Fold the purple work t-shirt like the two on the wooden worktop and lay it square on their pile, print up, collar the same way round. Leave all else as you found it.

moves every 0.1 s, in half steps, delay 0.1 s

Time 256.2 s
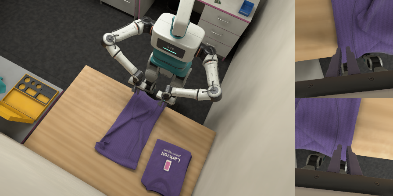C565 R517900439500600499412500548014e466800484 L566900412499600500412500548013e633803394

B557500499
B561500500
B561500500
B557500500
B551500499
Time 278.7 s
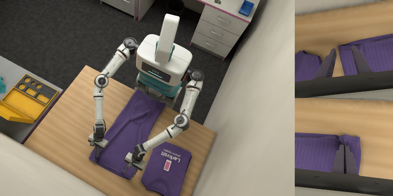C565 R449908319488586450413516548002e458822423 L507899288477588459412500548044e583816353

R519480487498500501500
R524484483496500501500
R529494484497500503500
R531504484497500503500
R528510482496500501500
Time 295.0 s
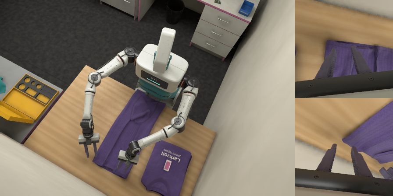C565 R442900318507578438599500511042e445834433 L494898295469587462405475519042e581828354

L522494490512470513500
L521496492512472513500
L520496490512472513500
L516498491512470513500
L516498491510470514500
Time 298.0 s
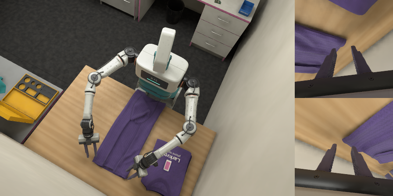C565 R442900318507578438599500511042e445834433 L504898287448582474527487405042e599834349

L496506493514476515500
L495504497511484510500
hold
hold
hold
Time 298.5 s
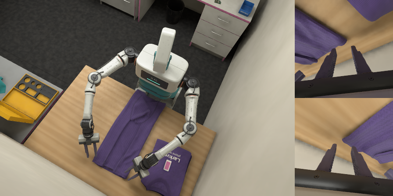C565 R442900318507578438599500511042e445834433 L503900285445579473544501410042e600836349

hold
R503502497500492506506 L496500501493508496506
R509502494500482515500 L490500503488518493500
R511502493499478519500 L487502506485522491500
R509502494499478519500 L489504505485522490500
R509502494499476519500 L489502505483524490500
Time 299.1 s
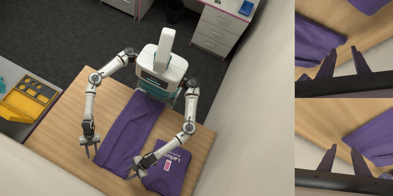C565 R444900316506579439596511524048e447835431 L501900286445579473532490406047e597837349

R510504491499476519500 L486502504483524490500
R510504491499476521500 L486504504483526490500
R510502491499474521500 L487504506483526490500
R511502493499474521500 L487502506480526489500
R512502493499474521500 L486502504480526489500
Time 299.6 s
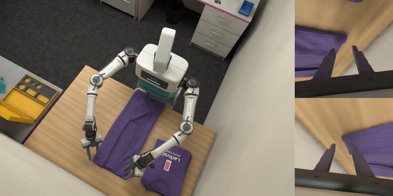C565 R446901314506579440584529546048e449835429 L498901288447580473507472404048e593837350

R512502491498474523500 L486502504483526490500
R510502491498474523500 L485502506483526490500
R512502491499474521500 L485502504483526490500
R510502491499476519500 L486502504483524490500
R510502491499476519500 L487502506483522490500
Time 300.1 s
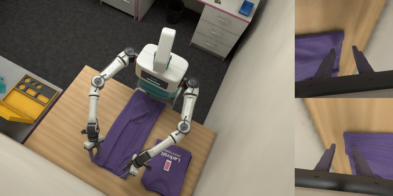C565 R449901312504580440565544563048e451836427 L494901288448581472482458411048e590837351

R509502494499478519500 L488502503483522490500
R511502493498478517500 L488502503485522491500
R509504494500480515500 L490504503488520493500
R505514497501490510500 L494514502493512496500
R502524499 L498524501
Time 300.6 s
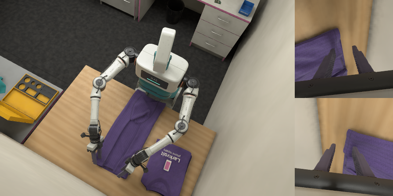C565 R452902310504580440542553574048e454837425 L491902290449581471461448424048e586838352

R500526500500500500500 L500526500
R498522501 L500522500
R500516500 L500516500
R500512500 L501514502
R500512500
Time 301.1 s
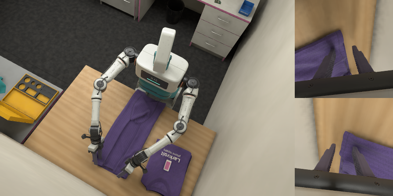C565 R452907310503580440540554574047e455839424 L491908290449581471459448425048e585841353

L500510500
hold
hold
R503512503505500497500 L502510506503500497500
R506512509509500495500 L505512511507500496500
R511514518512500493500 L509512516511500493500
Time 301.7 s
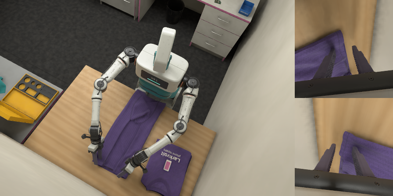C565 R452907310504580441540553574047e455840423 L491908290449581472459448425048e585841353

R513514526514500492500 L514512523512500493500
R514514529518500491500 L516514529516500490500
R519514534520500490500 L519514532520500489500
R519514534520500490500 L519514534520500489500
R518514535520500490500 L520514536518500489500
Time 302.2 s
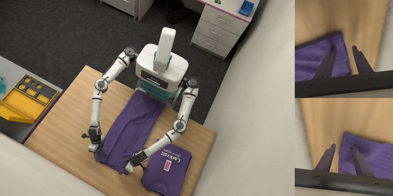C565 R456909316509587452544540581047e457839422 L494909296455587482456460419048e584840353

R517514533518500491500 L519514532516500491500
R516512529514500492500 L516512529514500492500
R512512522511500493500 L512512522512500493500
R507510517507500496500 L508510514509500494500
R505510511506500498500 L506510509
